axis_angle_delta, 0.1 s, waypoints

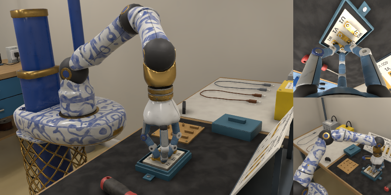R 568 -184 49, 0 0 -100, 99 14 0, 15, tips 0 -16 147, 13 8 146, -13 8 146. Base. Camera 900 -715 402, -55 78 -31, 83 56 -5

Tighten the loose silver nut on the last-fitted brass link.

position: 0.0 0.1 0.0; rotation: 0.00 0.01 1.00 16.5; gripper: 1.5; thumb: 0.0 0.1 0.0; index: 0.0 0.0 0.0; middle: 0.1 0.0 0.0
base: 0.0 0.0 0.0
